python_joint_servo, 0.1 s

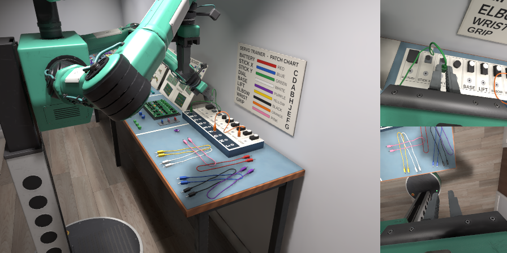R joints 154 77 -116 119 -59 115 -134, 373 -409 454, 0 0 -100, 0 -100 0, 19. L joints 96 19 -114 91 -132 61 -88, 735 46 150, 68 1 -73, 1 -100 0, 10. Torso joints 695. Base. Camera 27 -1152 669, 40 80 -44, 90 -44 0
right.servo_j([2.683, 1.336, -2.019, 2.076, -1.023, 2.002, -2.336])
right.gripper.move(0.019)
left.servo_j([1.681, 0.332, -1.984, 1.596, -2.297, 1.068, -1.536])
left.gripper.move(0.010)
torso.move(0.695)
base.move(0.000, 0.000, 0.000)

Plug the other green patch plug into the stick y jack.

left.servo_j([1.608, 0.318, -2.012, 1.571, -2.423, 1.040, -1.458])
left.gripper.move(0.000)
